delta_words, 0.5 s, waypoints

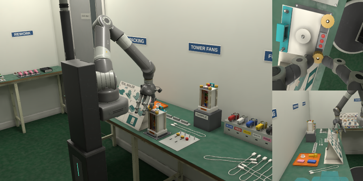R 60 684 1737, 0 100 0, -65 0 -76, 14, tips 0 -19 175, 30 94 176, 0 18 177, -30 98 175. Base. Camera 881, -1 31 95, 100 4 0

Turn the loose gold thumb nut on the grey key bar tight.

R right 1 near 1 tipaway 0 open 8t500496500i500500500m500504501r500502499 B500500500
